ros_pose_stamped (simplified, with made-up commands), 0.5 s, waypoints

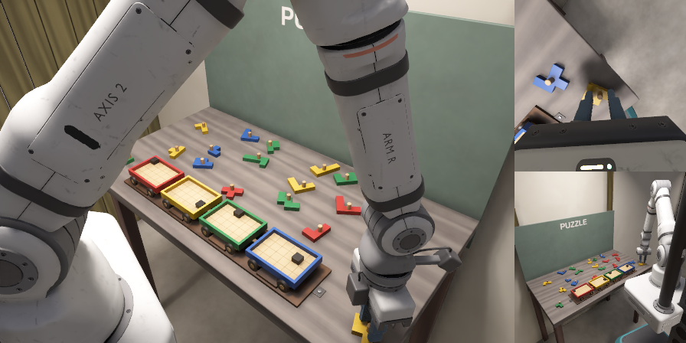R 445 -188 30, -1 0 -100, -42 -91 0, 25. Base. Camera 115 -399 589, 43 69 -58, 84 -55 -3
pose: {position: {x: 0.4447, y: -0.1877, z: 0.0296}, orientation: {x: -0.976, y: 0.217, z: 0.003, w: 0.001}}
gripper: {position: 0.0250}
base: {forward: 0.0000, left: 0.0000, turn_left: 0.000}

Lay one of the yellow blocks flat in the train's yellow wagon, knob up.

pose: {position: {x: 0.4452, y: -0.1881, z: 0.0258}, orientation: {x: -0.976, y: 0.217, z: 0.002, w: 0.000}}
gripper: {position: 0.0000}
base: {forward: -0.0001, left: 0.0000, turn_left: 0.000}
